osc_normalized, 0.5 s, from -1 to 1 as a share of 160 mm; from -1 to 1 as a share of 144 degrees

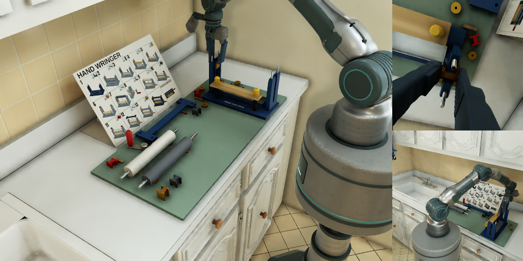R 544 -472 167, 1 0 -100, 93 -36 1, 27. Base. Camera 290 936 852, 18 -78 -60, -98 -22 -2

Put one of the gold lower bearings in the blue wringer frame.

[-0.001, 0.001, -0.153, 0.000, 0.000, 0.000, 0.45, 0.000, 0.000, 0.000]
